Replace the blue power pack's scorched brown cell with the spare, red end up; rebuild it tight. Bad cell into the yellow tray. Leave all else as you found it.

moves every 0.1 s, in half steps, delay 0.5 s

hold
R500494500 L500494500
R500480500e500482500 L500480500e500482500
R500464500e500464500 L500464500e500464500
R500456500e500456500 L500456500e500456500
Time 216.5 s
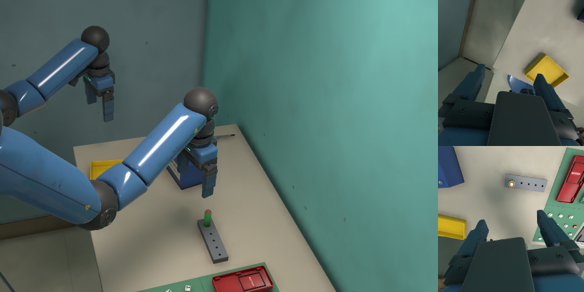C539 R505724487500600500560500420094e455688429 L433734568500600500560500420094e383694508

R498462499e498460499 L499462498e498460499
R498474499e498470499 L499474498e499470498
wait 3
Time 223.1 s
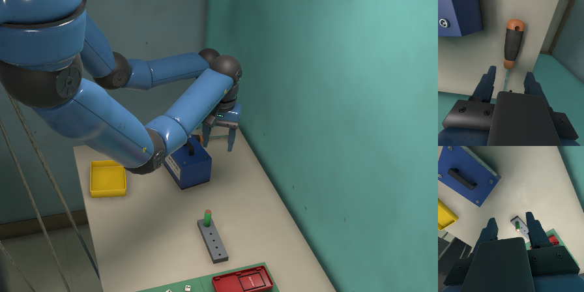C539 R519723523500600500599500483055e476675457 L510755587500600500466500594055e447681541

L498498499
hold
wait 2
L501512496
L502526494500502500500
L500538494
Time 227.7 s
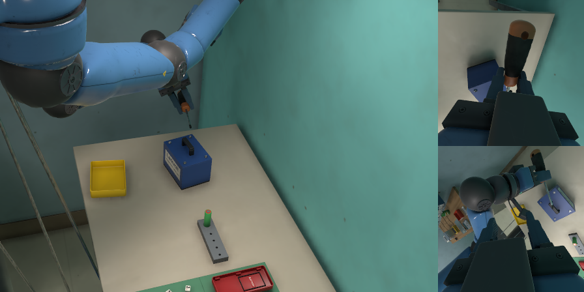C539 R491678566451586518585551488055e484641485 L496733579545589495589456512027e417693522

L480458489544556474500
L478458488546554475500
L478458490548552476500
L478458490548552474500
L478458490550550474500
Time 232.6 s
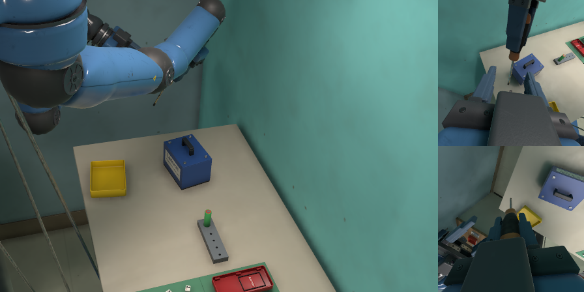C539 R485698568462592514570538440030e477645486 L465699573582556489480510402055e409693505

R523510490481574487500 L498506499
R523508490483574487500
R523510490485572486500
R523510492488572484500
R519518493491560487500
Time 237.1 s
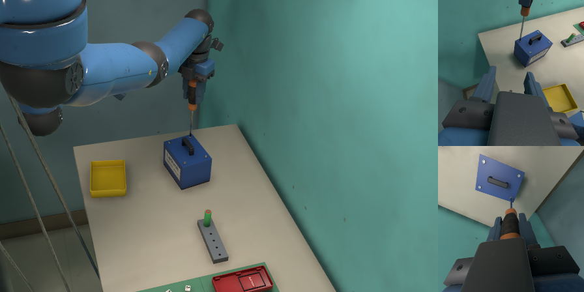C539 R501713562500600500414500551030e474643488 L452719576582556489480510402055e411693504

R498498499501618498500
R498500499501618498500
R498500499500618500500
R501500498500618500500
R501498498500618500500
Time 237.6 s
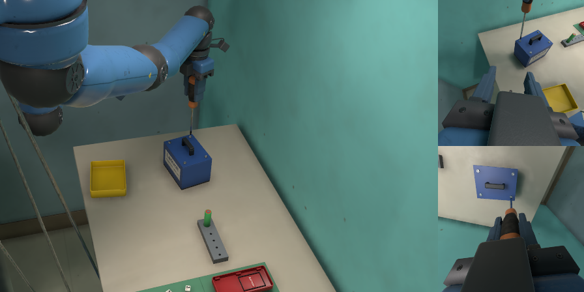C539 R501711562500600500430500572030e474645487 L452719577582556489480510402055e411693504

R498498499500618500500
R498498499500618500500
R498498499500618500500
R498500499500620500500
R499500502500620500500
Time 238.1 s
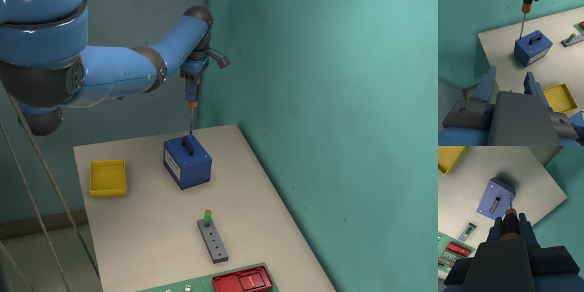C539 R500711562500600500533500594030e473646487 L452719577582556489480510402055e411693504

R499498502500618500500
R500498500500618500500
R500500500500618500500
R500500500500618500500
R500498500501618498500
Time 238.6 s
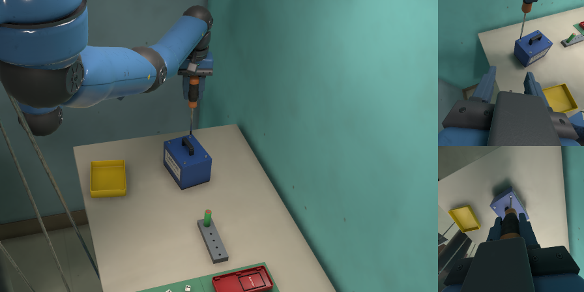C539 R500711562500600500600500500030e473646487 L452719577582556489480510402055e411693504

R500500500501618498500
R499504502500618500500
R502504501502618501500
R502502501502610501500
R500508500500570500500
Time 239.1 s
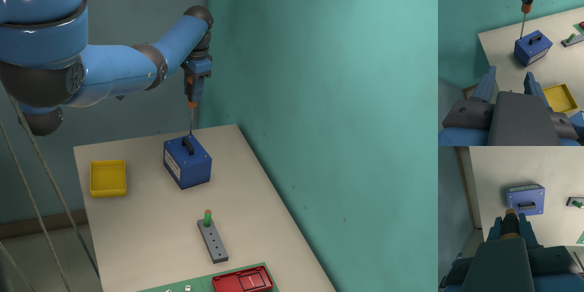C539 R500711562500600500544500410030e473645487 L452719577582556489480510402055e411693504

R500512500500518500500
R498508499500454500500
R498502499500404500500
R498502499500384500500
R499502498500382500500
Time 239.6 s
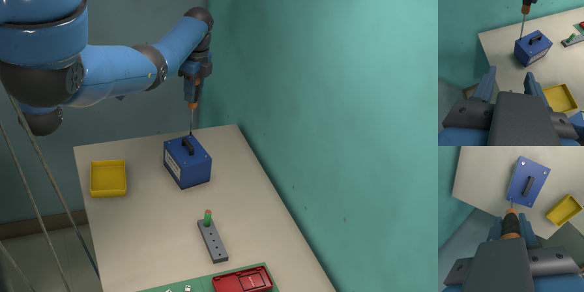C539 R500712562500600500441500420030e473645487 L452719577582556489480510402055e411693504

R499502498500382500500
R501502498500382500500
R501502498500382500500
R501502498500382500500
R501502498500382500500
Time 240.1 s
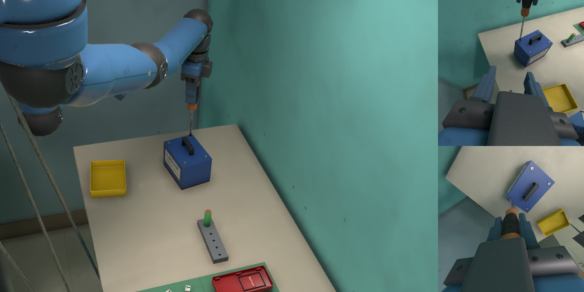C539 R500713562500600500474500404030e473644488 L452719576582556489480510402055e411693504

R501502498500382500500
R501502498500382500500
R501502498500382500500
R501502498501382498500
R502502501501380498500
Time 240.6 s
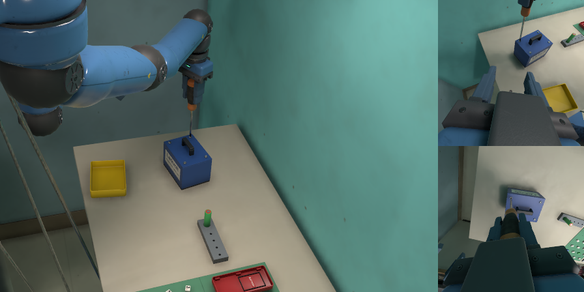C539 R500713562500600500582500442030e473645487 L452719576582556489480510402055e411693504

R502502501500380500500
R502502501500382500500
R502502501500382500500
R502502501500382500500
R500502500500382500500
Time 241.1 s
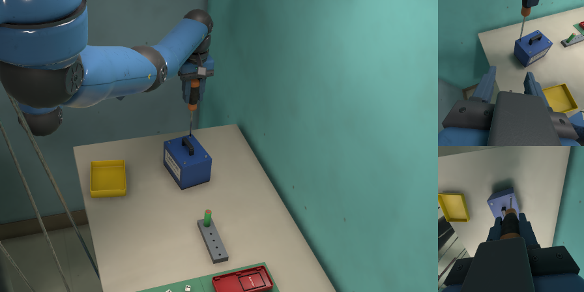C539 R500713562500600500592500538030e473646487 L452719577582556489480510402055e411693504

R500502500500382500500
R500502500500382500500
R500502500500390500500
R500502500500430500500
hold
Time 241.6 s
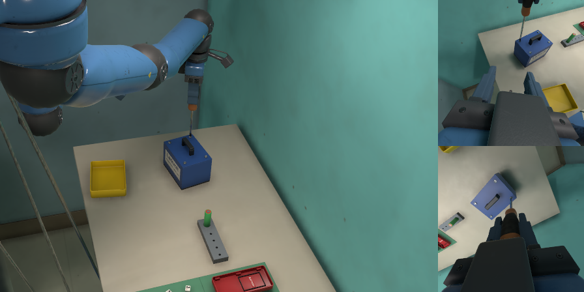C539 R501713562500600500506500600030e474644487 L452719577582556489480510402055e411693504

hold
hold
R500492500
R500482500500508500500
R500484500500550500500
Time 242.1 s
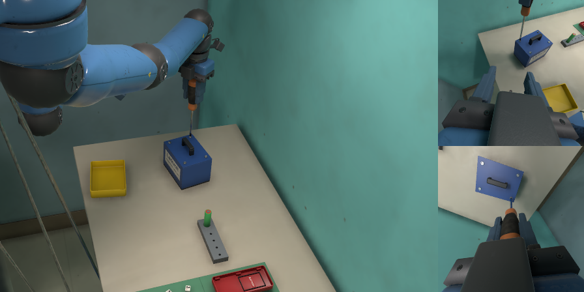C539 R501713562500600500415500553030e474644488 L452719577582556489480510402055e411693504

R499492498500594500500
R499498498500614500500
R498500499500618500500
R498500499500618500500
R500498500500618500500
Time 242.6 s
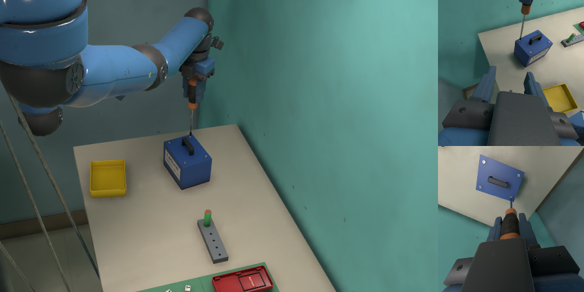C539 R501711562500600500415500553030e474645487 L452719577582556489480510402055e411693504

R501498498500618500500
R499498498500618500500
R498500499500618500500
R498498499500620500500
R498498499500620500500
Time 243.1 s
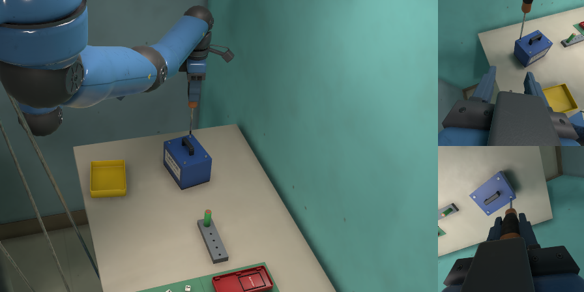C539 R500711562500600500500500600030e473646487 L452719577582556489480510402055e411693504

R498500499500618500500
R499498502500618500500
R499498502500618500500
R499498502500618500500
R500500500500618500500
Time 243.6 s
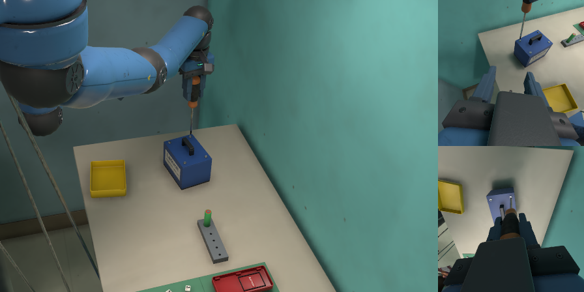C539 R500710562500600500590500543030e473646487 L452719577582556489480510402055e411693504

R500500500500618500500
R500500500500618500500
R500500500500618500500
R500502500500618500500
R502504501500618500500
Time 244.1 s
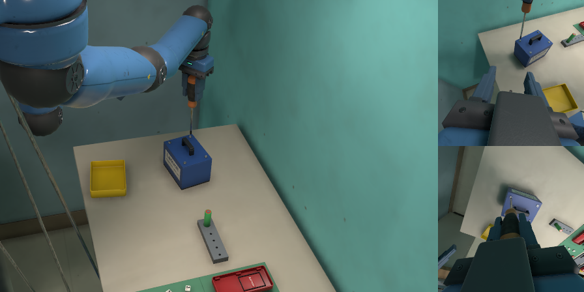C539 R500710562500600500578500438030e473645487 L452719577582556489480510402055e411693504

R502504501501610498500
R500508500501570498500
R498512499500516500500
R500508500500454500500
R498502499500406500500
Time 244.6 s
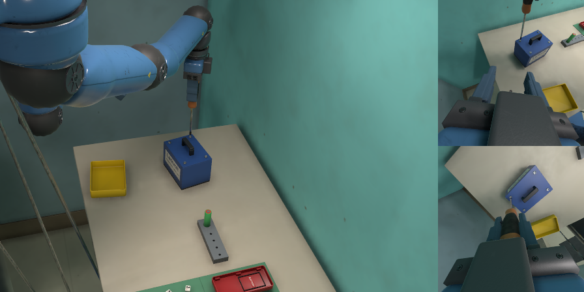C539 R500711562500600500479499402030e473645488 L452719577582556489480510402055e411693504

R499502498500386500500
R499502498499382502500
R501502498499380502500
R499502498500380500500
R499502498500382500500
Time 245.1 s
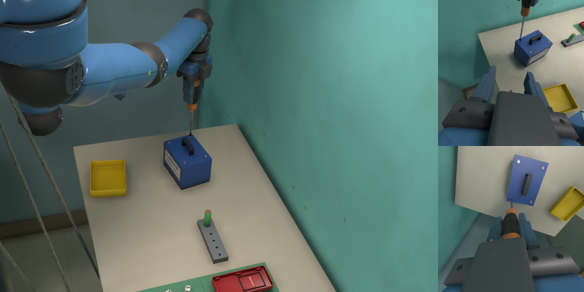C539 R500713562500600500444500417030e473643488 L452719577582556489480510402055e411693504

R501502498500382500500
R501502498500382500500
R501502498500382500500
R501502498498382499500
R501502498498382499500
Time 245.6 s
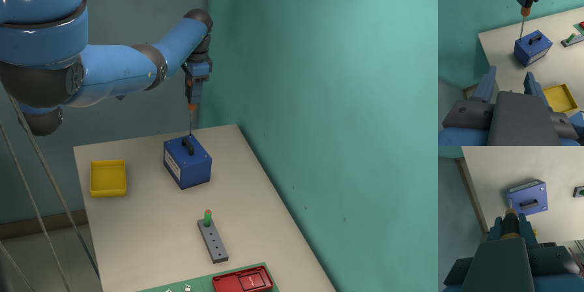C539 R500713562500600500549500413030e473645487 L452719577582556489480510402055e411693504

R501502498500380500500
R501504498500380500500
R502502499500382500500
R502502501500382500500
R502504501500382500500
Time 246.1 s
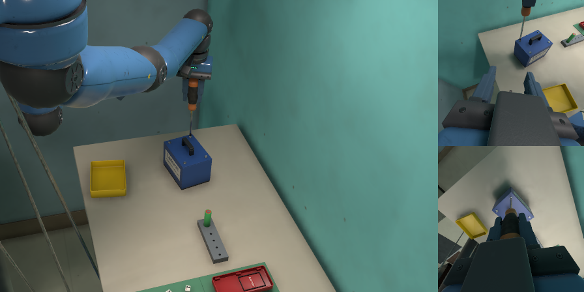C539 R500713562500600500600500505030e473645487 L452719577582556489480510402055e411693504

R500504500501382498500
R500504500501382498500
R502502501500382500500
R501502502500382500500
R499502502500390500500
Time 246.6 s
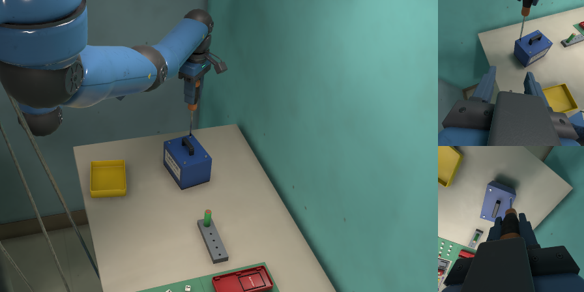C539 R500713562500600500538500592030e474645487 L452719576582556489480510402055e411693504

R500502500500430500500
R500502500500474500500
hold
hold
R500492500
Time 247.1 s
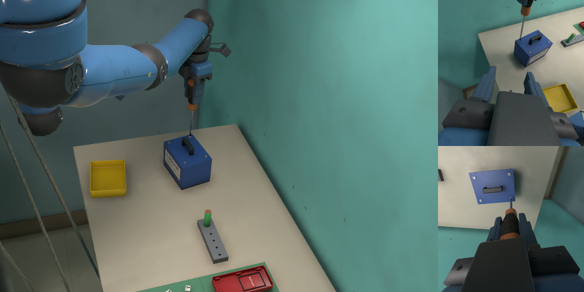C539 R501713562500600500434500575030e474644487 L452719576582556489480510402055e411693504

R500482500500510500500
R500484500500552500500
R499492498500594500500
R499498498500614500500
R500498500500618500500
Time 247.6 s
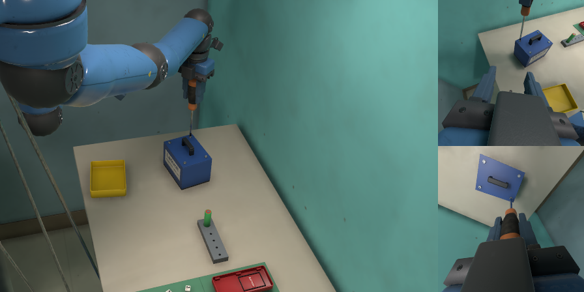C539 R501713562500600500414500551030e474644488 L452719576582556489480510402055e411693504

R500500500500618500500
R498500499500618500500
R498500499500618500500
R498498499500618500500
R499498498500618500500
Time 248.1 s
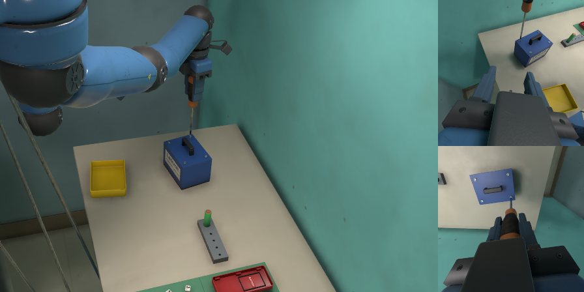C539 R501710562500600500457500590030e473646487 L452719577582556489480510402055e411693504

R498498499500618500500
R498498499498620499500
R500498500500620500500
R500500500500618500500
R500500500500618500500
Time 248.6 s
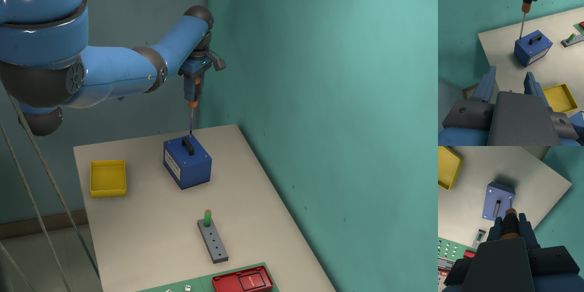C539 R500710562500600500562500578030e473646487 L452719577582556489480510402055e411693504

R499498502500618500500
R499500502500618500500
R500498500500618500500
R500500500500618500500
R500502500500618500500
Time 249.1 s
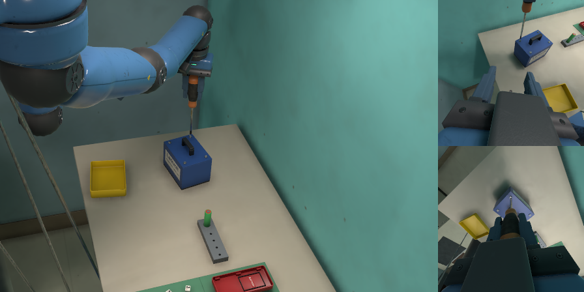C539 R500710562500600500598500478030e473646487 L452719577582556489480510402055e411693504

R500502500500618500500
R502502501501618498500
R502504501501610498500
R500508500500568500500
R498512499500516500500
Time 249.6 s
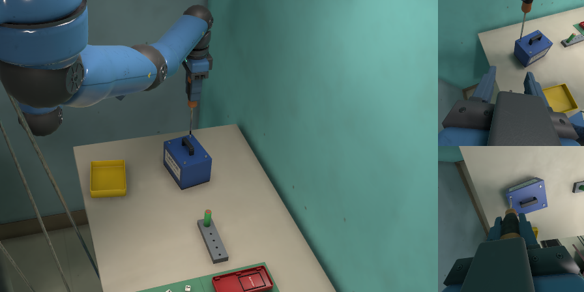C539 R500711562500600500523500403030e473645487 L452719577582556489480510402055e411693504

R500508500500454500500
R498502499500406500500
R499502498500386500500
R499502498500382500500
R501502498499382502500
